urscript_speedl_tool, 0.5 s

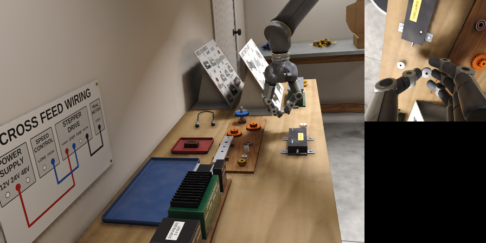R 311 434 1320, 0 100 0, -100 0 1, 20, tips 0 -20 174, 30 15 176, 0 24 178, -30 15 176. Base. Camera 520, -4 32 95, 99 11 0

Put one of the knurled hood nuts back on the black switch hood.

speedl(in_tool([0.114, 0.014, -0.007, 0.00, 0.00, -1.65]), a=5)
rq_move(246)
set_thumb([0.000, 0.002, 0.001])
set_index([0.000, -0.002, 0.000])
set_middle([0.000, 0.000, 0.000])
set_ring([0.000, 0.000, 0.000])
set_base([0.000, 0.000, 0.000])
